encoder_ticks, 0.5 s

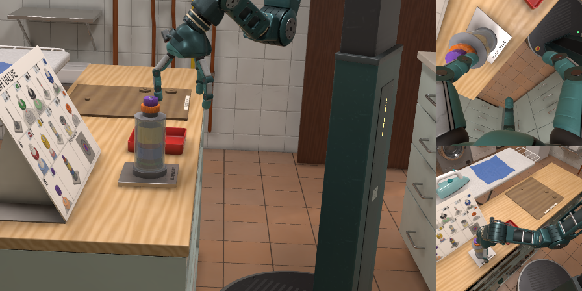R joints -84 16 104 -29 -91 -140, 175 408 192, 0 0 -100, -81 -59 0, 117, tips 0 -64 153, 59 34 152, -59 34 153. Torso joints 786. Base. Camera -610 1795 618, 43 -84 -32, -88 -46 4
1089,2227,3237,1720,1013,453,117,0,-64,153,59,34,152,-59,34,153,786,0,0,2048

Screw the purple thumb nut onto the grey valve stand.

1064,2275,3165,1713,1026,480,120,0,-68,153,60,34,152,-59,34,153,786,0,0,2048
